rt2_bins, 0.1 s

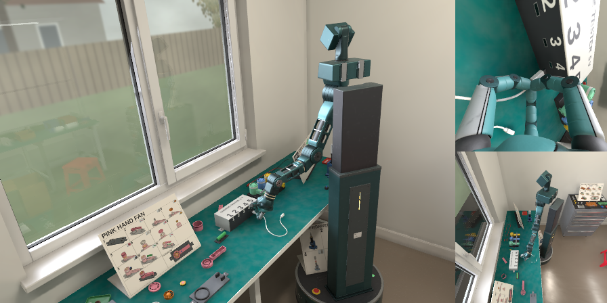R 33 489 806, 54 27 -80, 82 -37 43, 0, tips 0 -9 137, 5 3 135, -9 5 137. Base. Camera -1454 923 1803, 91 -19 -37, -24 -97 -10

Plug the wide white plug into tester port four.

0 129 130 128 127 127 127 255 128 128 128 128 128 128 128 128 128 128 128 128
